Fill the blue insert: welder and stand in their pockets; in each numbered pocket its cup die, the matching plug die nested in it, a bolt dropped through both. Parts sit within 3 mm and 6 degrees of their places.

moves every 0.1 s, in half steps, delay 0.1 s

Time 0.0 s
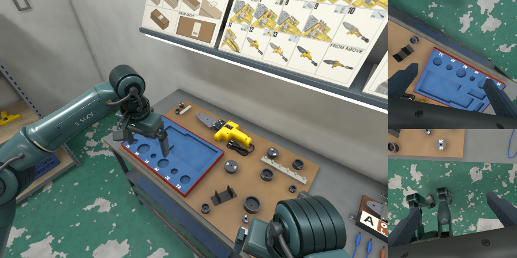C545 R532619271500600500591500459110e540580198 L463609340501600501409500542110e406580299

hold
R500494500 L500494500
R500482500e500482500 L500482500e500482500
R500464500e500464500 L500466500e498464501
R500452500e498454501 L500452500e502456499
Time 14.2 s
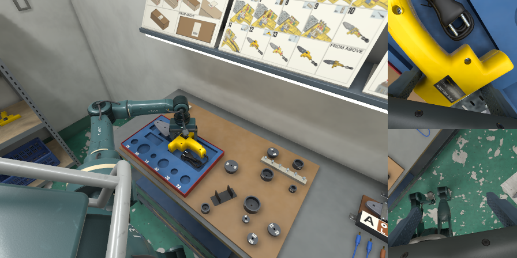C545 R553603219501600500530500405110e503564164 L483677406501600501400501502096e409618391

L500504500
hold
hold
hold
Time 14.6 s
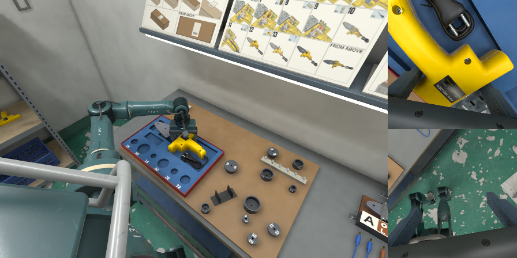C545 R553603219501600500530500405110e503564164 L483678406501600500400501502096e409618391

L500500500500500500513
hold
hold
hold
L500500500
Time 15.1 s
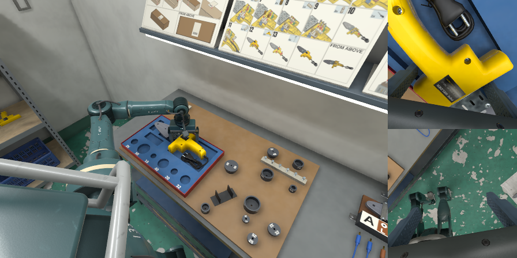C545 R553603219501600500530500405110e503564164 L483678406501600500400501502109e409618391

L500498500
L500488500
L500468500
L503448493
L511434478498496501500
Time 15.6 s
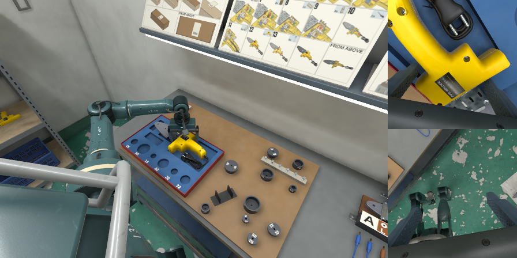C545 R553603219501600500530500405110e503564164 L483675406501600501400501502109e409618391

L526440453496492501500
L542466430493488500500
L551490415491484501500
L555502407490482500500
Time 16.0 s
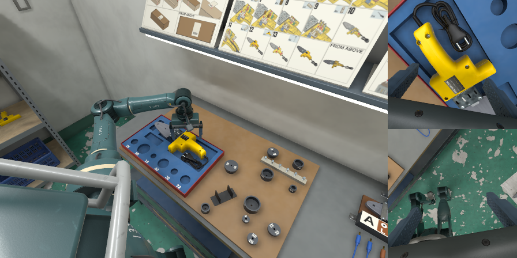C545 R553603219501600500530500405110e503564164 L488664396501600498400501496109e414618392

L557506406490484500500e557498512
Re501496497 L557506406492484498500e560494510
L557506406491482497500
L555504407491482497500
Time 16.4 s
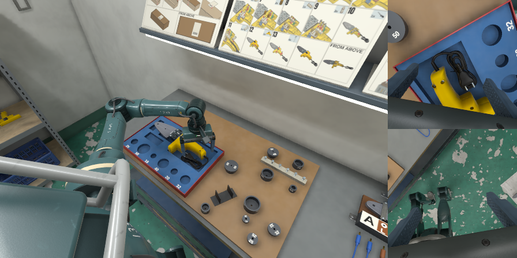C545 R553603219501600500530500405110e503563164 L501664376502600491401500484109e427618395

L557506406489484498500
L558506407491484497500
Re500502500 L556506409491484497500e575498493
L553506414491484497500e573496489
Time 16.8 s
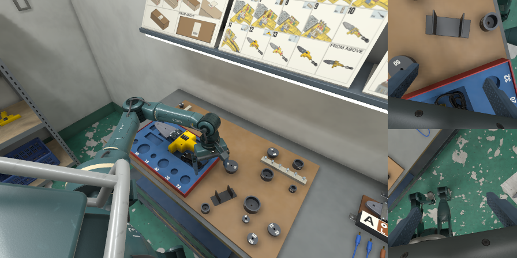C545 R553603219501600500530500405110e503564164 L512665358505599485404500473109e443619395

L544508426493486497500e561500487
L531516450495490496500
L516516474496494498500
L506508491
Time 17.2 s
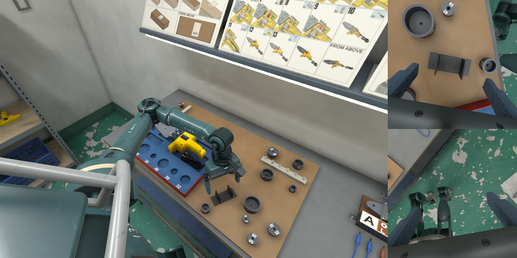C545 R553603219501600500530500405110e503564164 L523668339509598480408501462109e456619393

hold
hold
hold
hold
L499516503502500499462
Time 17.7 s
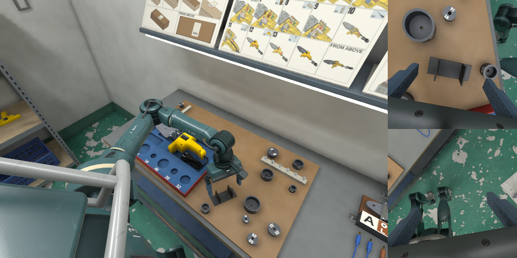C545 R553603219501600500530500405110e503564164 L524669338509597479408500461109e457619392

L502530503
L501534502
L500532500
L500530500
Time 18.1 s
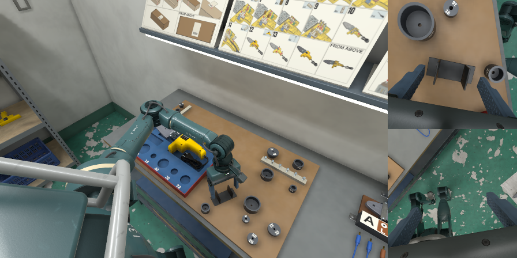C545 R553603219501600500530500405110e503564164 L524675339510597480408501461084e457621392

L500524500
L500514500
hold
hold
